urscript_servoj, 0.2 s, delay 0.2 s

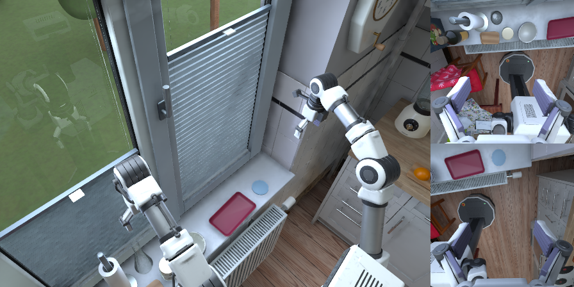R joints 157 17 52 -16 -103 -10, 534 -418 1312, 0 0 -100, 0 -100 0, 96. L joints 150 0 38 0 -112 0, 564 247 1350, 0 0 -100, 0 -100 0, 96. Torso joints 601. Camera 123 361 2169, 50 -41 -76, -61 -79 2
servoj([2.7405, 0.2896, 0.9095, -0.2725, -1.8041, -0.1812]) # right
rq_move(0) # right
servoj([2.6240, 0.0001, 0.6612, -0.0003, -1.9607, -0.0001]) # left
rq_move(0) # left
set_torso([0.601])

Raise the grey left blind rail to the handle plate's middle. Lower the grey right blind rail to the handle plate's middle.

servoj([2.7440, 0.2899, 0.9188, -0.2727, -1.7994, -0.1792]) # right
servoj([2.6278, -0.0009, 0.6684, 0.0002, -1.9577, 0.0005]) # left
set_torso([0.630])
